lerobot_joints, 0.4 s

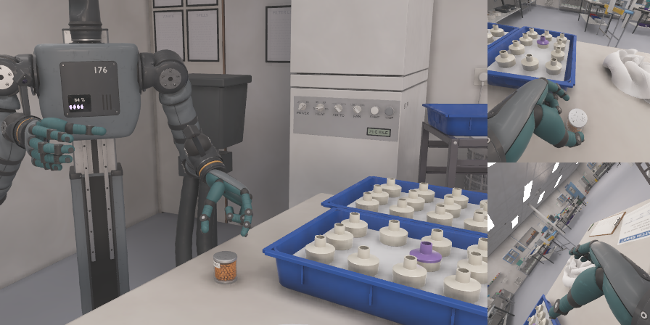R joints 0 14 -19 143 7 -48 96, 425 -19 1042, 47 88 -5, 88 -47 2, 96, tips 15 -12 123, 21 106 124, 4 106 125, -13 107 122, -28 104 102. L joints -18 17 1 135 -6 -66 86, 414 233 840, 59 -37 -72, -53 -85 0, 44, tips 15 -6 125, 16 -87 126, 7 -44 74, -10 -40 66, -22 -39 60. Torso joints 687. Camera 1330 -11 1200, -93 29 -23, 30 95 -1
{"right_j1.pos": -0.1, "right_j2.pos": 14.3, "right_j3.pos": -19.3, "right_j4.pos": 142.6, "right_j5.pos": 7.3, "right_j6.pos": -48.0, "right_j7.pos": 96.1, "right_grip.pos": 100, "right_thumb_x.pos": 14.9, "right_thumb_y.pos": -12.0, "right_thumb_z.pos": 123.1, "right_index_x.pos": 21.1, "right_index_y.pos": 105.6, "right_index_z.pos": 124.2, "right_middle_x.pos": 3.9, "right_middle_y.pos": 106.3, "right_middle_z.pos": 125.3, "right_ring_x.pos": -12.6, "right_ring_y.pos": 106.7, "right_ring_z.pos": 121.6, "right_little_x.pos": -28.2, "right_little_y.pos": 104.3, "right_little_z.pos": 102.2, "left_j1.pos": -17.9, "left_j2.pos": 17.1, "left_j3.pos": 1.4, "left_j4.pos": 135.4, "left_j5.pos": -6.1, "left_j6.pos": -66.3, "left_j7.pos": 85.5, "left_grip.pos": 46, "left_thumb_x.pos": 14.9, "left_thumb_y.pos": -6.3, "left_thumb_z.pos": 124.6, "left_index_x.pos": 15.5, "left_index_y.pos": -86.9, "left_index_z.pos": 125.9, "left_middle_x.pos": 6.5, "left_middle_y.pos": -43.5, "left_middle_z.pos": 74.2, "left_ring_x.pos": -9.9, "left_ring_y.pos": -40.2, "left_ring_z.pos": 65.9, "left_little_x.pos": -21.8, "left_little_y.pos": -39.0, "left_little_z.pos": 59.5, "t1.pos": 687.2}

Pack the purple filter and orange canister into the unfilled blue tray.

{"right_j1.pos": -0.1, "right_j2.pos": 14.3, "right_j3.pos": -19.3, "right_j4.pos": 142.6, "right_j5.pos": 7.3, "right_j6.pos": -48.0, "right_j7.pos": 96.1, "right_grip.pos": 100, "right_thumb_x.pos": 14.9, "right_thumb_y.pos": -12.0, "right_thumb_z.pos": 123.1, "right_index_x.pos": 21.1, "right_index_y.pos": 105.6, "right_index_z.pos": 124.2, "right_middle_x.pos": 3.9, "right_middle_y.pos": 106.3, "right_middle_z.pos": 125.3, "right_ring_x.pos": -12.6, "right_ring_y.pos": 106.7, "right_ring_z.pos": 121.6, "right_little_x.pos": -28.2, "right_little_y.pos": 104.3, "right_little_z.pos": 102.2, "left_j1.pos": -15.7, "left_j2.pos": 15.5, "left_j3.pos": -0.4, "left_j4.pos": 127.4, "left_j5.pos": -8.1, "left_j6.pos": -60.3, "left_j7.pos": 85.7, "left_grip.pos": 42, "left_thumb_x.pos": 14.9, "left_thumb_y.pos": -9.5, "left_thumb_z.pos": 124.6, "left_index_x.pos": 15.0, "left_index_y.pos": -84.7, "left_index_z.pos": 124.9, "left_middle_x.pos": 6.6, "left_middle_y.pos": -43.5, "left_middle_z.pos": 74.3, "left_ring_x.pos": -10.0, "left_ring_y.pos": -40.2, "left_ring_z.pos": 65.2, "left_little_x.pos": -21.4, "left_little_y.pos": -39.1, "left_little_z.pos": 59.0, "t1.pos": 687.2}
